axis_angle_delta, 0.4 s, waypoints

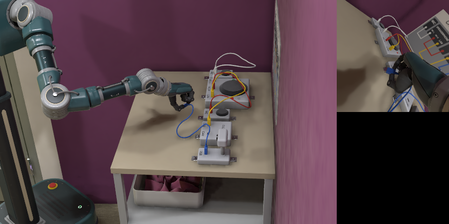R 375 -596 866, 23 -23 -95, 97 -7 25, 6, tips 18 32 106, 18 61 108, 7 45 63, -10 43 55, -22 43 50. Base. Camera -860 -1865 1981, 56 63 -54, 72 -70 -6

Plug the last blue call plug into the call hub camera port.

position: -2.0 -6.0 1.9; rotation: -0.86 -0.03 0.51 24.2; gripper: 0.0; thumb: 0.0 1.0 -0.5; index: 0.2 -1.0 -0.5; middle: 0.0 0.0 0.0; ring: 0.0 0.0 0.0; little: 0.0 0.0 0.0
base: 0.0 0.0 0.0
